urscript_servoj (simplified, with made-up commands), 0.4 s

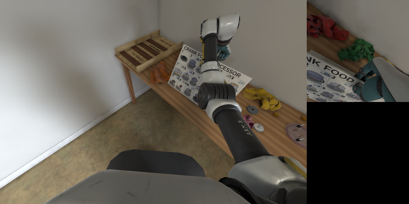R joints 63 1 51 -16 -98 43, 648 -286 261, -16 18 -97, 64 -73 -24, 0, tips 13 38 124, 23 49 125, 3 51 124, -10 43 55, -22 42 50. Torso joints 456. Base. Head 4 56. Camera 64 2 687, 56 4 -83, 7 -100 0
servoj([1.0994, 0.0233, 0.8941, -0.2863, -1.7101, 0.7529])
rq_move(255)
set_thumb([0.013, 0.038, 0.124])
set_index([0.023, 0.049, 0.125])
set_middle([0.003, 0.051, 0.124])
set_ring([-0.010, 0.043, 0.055])
set_little([-0.022, 0.042, 0.050])
set_torso([0.456])
set_base([0.000, 0.000, 0.0000])
set_head([0.0711, 0.9715])

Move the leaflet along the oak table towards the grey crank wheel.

servoj([1.1832, 0.0541, 0.6684, -0.2665, -1.5678, 0.7685])
set_thumb([0.018, 0.065, 0.111])
set_index([0.019, 0.035, 0.118])
set_middle([0.005, 0.040, 0.118])
set_ring([-0.010, 0.042, 0.056])
set_little([-0.022, 0.042, 0.051])
set_base([0.000, 0.000, 0.0001])
